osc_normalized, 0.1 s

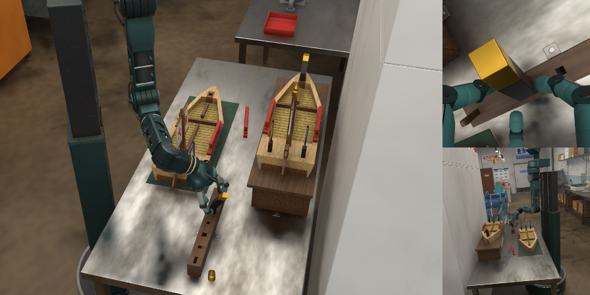R 244 -292 77, 31 -15 -94, -95 -8 -30, 50, tips 0 -33 152, 29 17 152, -29 17 152. Base. Camera -35 -1452 1294, 19 74 -64, 97 -23 2

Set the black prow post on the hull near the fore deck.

[0.000, 0.000, 0.000, 0.000, 0.000, 0.000, 0.42, 0.000, 0.008, 0.000, -0.006, -0.004, 0.000, 0.007, -0.004, 0.000, 0.000, 0.000, 0.000]
